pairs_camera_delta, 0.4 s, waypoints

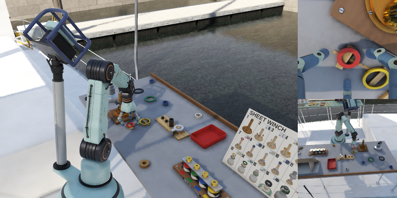R -118 141 1621, 5 87 49, 87 -28 41, 78, tips 0 -47 147, 40 23 147, -41 23 146. Base. Camera 941, -5 -87 -49

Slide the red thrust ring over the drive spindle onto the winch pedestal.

position x=+1 y=+9 z=+10 rotation rx=-0.2 ry=-0.5 rz=+0.3 grip=-12 thumb thumb_x=+0 thumb_y=+6 thumb_z=+0 index index_x=-6 index_y=-4 index_z=+0 middle middle_x=+5 middle_y=-3 middle_z=+0 | base forward=+0 left=+0 turn_left=+0.0
